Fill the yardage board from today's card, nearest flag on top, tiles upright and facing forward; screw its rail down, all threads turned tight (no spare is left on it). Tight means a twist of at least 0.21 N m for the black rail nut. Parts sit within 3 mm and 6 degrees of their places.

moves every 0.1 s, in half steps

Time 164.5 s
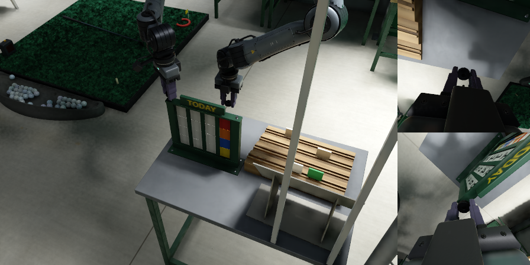C546 R462690478500600500551500414028e454628566 L513726506500600500406500535029e578622470

L515412447500464500500e574484503
L513414443500462500500e568488519
L510416440500462500500e556494537
L508420437500464500500e539502555
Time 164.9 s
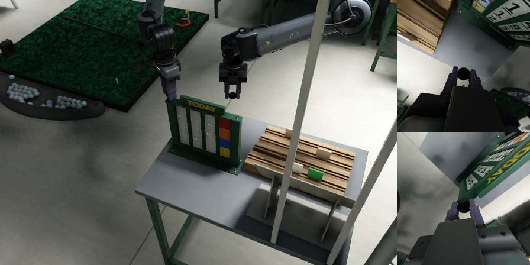C546 R462690478500600500551500414028e454628566 L516707494499600500400499507029e593619473

L508428437499468498500e518512570
L505436439499470498500e488524587
L498448446500474500500e460532620
L499464455500478500500e442530654
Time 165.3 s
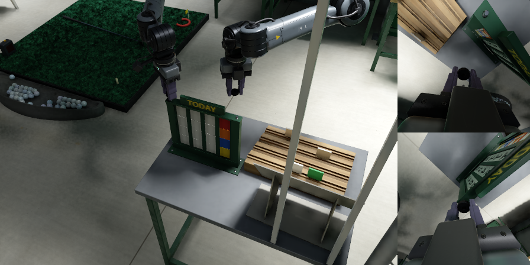C546 R462690478500600500551500414028e454627566 L516692480498600500401498486029e593624492

L507476467501482497500e431516657
L509476470499484496500e427502628
L505474468498484497500e430496590
L503470450499480498500e425494567
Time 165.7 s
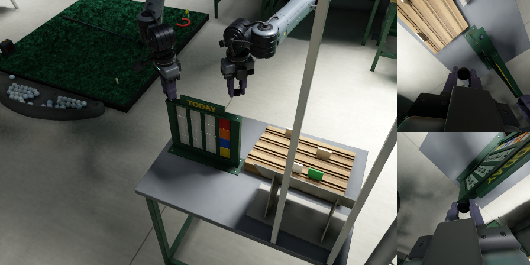C546 R462690478500600500551500414028e454627566 L517687473499600500404499473029e578625520

L502464427500472500500e419494544
L498482417502466499500e450502497
L494514420499466498500e494516448
L498534439497472499500e523516434
